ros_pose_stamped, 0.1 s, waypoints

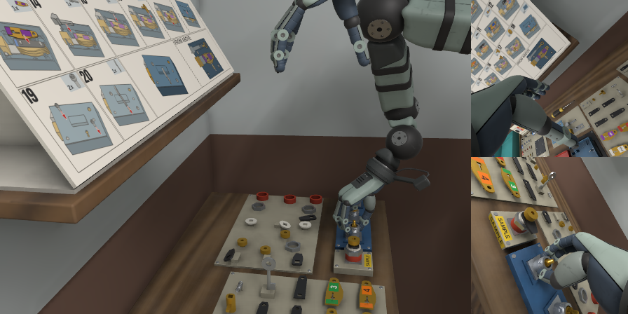R 392 -274 838, 4 0 -100, 97 25 4, 13, tips 10 27 103, 20 53 104, 5 53 104, -9 36 47. L 487 22 1233, 0 0 -100, -100 0 0, 81, tips 13 10 103, 18 -89 104, 3 -89 105, -11 -90 102. Base. Camera 536 586 1320, 10 -93 -34, -99 -9 -6
right_pose: {position: {x: 0.3915, y: -0.2741, z: 0.8383}, orientation: {x: 0.613, y: 0.790, z: 0.012, w: 0.013}}
right_gripper: {position: 0.0129}
right_thumb: {thumb_x: 0.0097, thumb_y: 0.0274, thumb_z: 0.1029}
right_index: {index_x: 0.0200, index_y: 0.0534, index_z: 0.1045}
right_middle: {middle_x: 0.0045, middle_y: 0.0526, middle_z: 0.1044}
right_ring: {ring_x: -0.0090, ring_y: 0.0359, ring_z: 0.0470}
left_pose: {position: {x: 0.4871, y: 0.0215, z: 1.2330}, orientation: {x: 0.707, y: -0.707, z: -0.001, w: 0.000}}
left_gripper: {position: 0.0806}
left_thumb: {thumb_x: 0.0126, thumb_y: 0.0103, thumb_z: 0.1033}
left_index: {index_x: 0.0177, index_y: -0.0890, index_z: 0.1043}
left_middle: {middle_x: 0.0033, middle_y: -0.0895, middle_z: 0.1053}
left_ring: {ring_x: -0.0106, ring_y: -0.0901, ring_z: 0.1021}
base: {forward: 0.0000, left: 0.0000, turn_left: 0.000}

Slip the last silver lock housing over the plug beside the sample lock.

right_pose: {position: {x: 0.3899, y: -0.2720, z: 0.8356}, orientation: {x: 0.585, y: 0.811, z: 0.014, w: 0.007}}
right_gripper: {position: 0.0000}
right_thumb: {thumb_x: 0.0164, thumb_y: 0.0474, thumb_z: 0.0951}
right_index: {index_x: 0.0178, index_y: 0.0397, index_z: 0.0995}
right_middle: {middle_x: 0.0047, middle_y: 0.0454, middle_z: 0.1019}
right_ring: {ring_x: -0.0090, ring_y: 0.0359, ring_z: 0.0469}
left_pose: {position: {x: 0.4867, y: 0.0210, z: 1.2333}, orientation: {x: 0.707, y: -0.707, z: -0.001, w: 0.000}}
base: {forward: 0.0005, left: -0.0006, turn_left: 0.000}
